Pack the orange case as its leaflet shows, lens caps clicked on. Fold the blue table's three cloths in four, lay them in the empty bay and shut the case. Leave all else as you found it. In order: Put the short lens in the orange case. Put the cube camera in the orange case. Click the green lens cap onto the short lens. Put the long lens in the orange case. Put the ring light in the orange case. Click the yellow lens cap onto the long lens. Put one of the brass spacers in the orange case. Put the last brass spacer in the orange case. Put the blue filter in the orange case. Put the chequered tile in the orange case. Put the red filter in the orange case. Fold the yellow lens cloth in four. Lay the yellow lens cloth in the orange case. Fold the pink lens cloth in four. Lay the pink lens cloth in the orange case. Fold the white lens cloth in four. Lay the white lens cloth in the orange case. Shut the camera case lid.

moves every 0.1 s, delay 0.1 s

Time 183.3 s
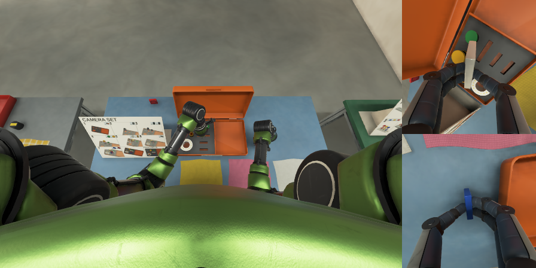C569 R590726325495600500400495504007t500488644i512512646m488511646e553654244 L498699337495592540535539415009t500513645i512488647m488488647e448654258 E500569

L503503496512521510500
L503503496512521511500
L503503496511521511500
L503503497511521512500
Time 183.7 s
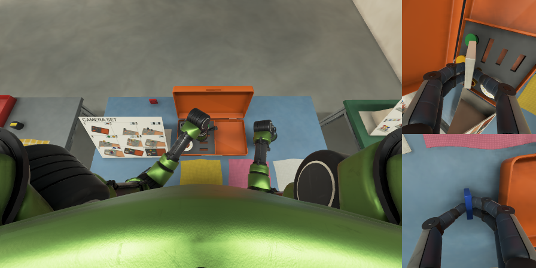C569 R590726325495600500400495504007t500488644i512512646m488511646e553654244 L499700337496585552510553416009t500513645i512488647m488488647e447654254 E500569

L502503497509520512500
L501502497507515509500
hold
hold
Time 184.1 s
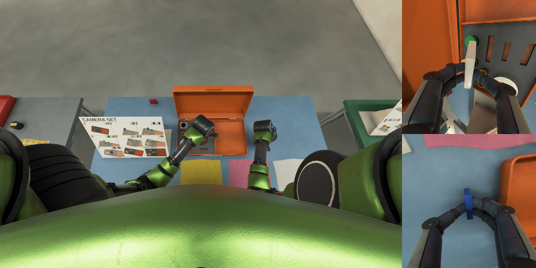C569 R590726325495600500400495504007t500488644i512512646m488511646e553654244 L499701336498580559490559420009t500513645i512488647m488488647e446654253 E500569

hold
hold
L501501498502507504500
L501502498504513509500
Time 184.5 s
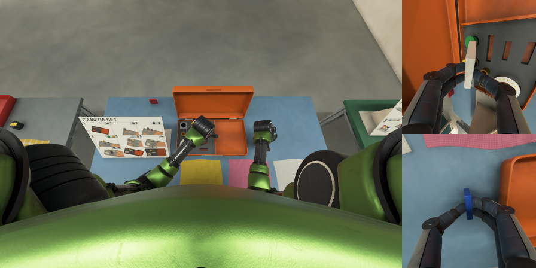C569 R590726325495600500400495504007t500488644i512512646m488511646e553654244 L500701336498580561487560421009t500513645i512488647m488488647e446654252 E500569

L502503498505519512500
L502503498505520514500
L502503497504521515500
L502503498503521516500
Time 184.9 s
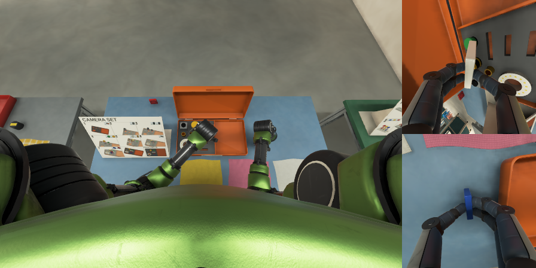C569 R590726325495600500400495504007t500488644i512512646m488511646e553654244 L500703336500576565463560429009t500513645i512488647m488488647e445654252 E500569

L502502498502521516500
L502502499501521516500
L502502498500522515500
L502502499500522515500
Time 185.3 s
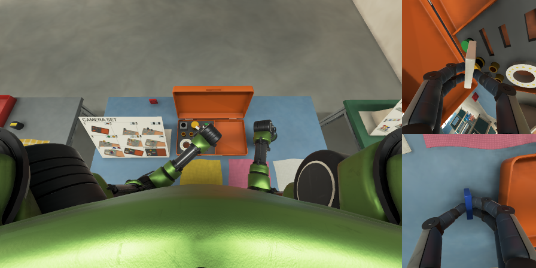C569 R590726325495600500400495504007t500488644i512512646m488511646e553654244 L501704336502575566438553442009t500513645i512488647m488488647e446654253 E500569

L501502498499522515500
L501501499499522515500
L501501499498522515500
L501501499498522514500
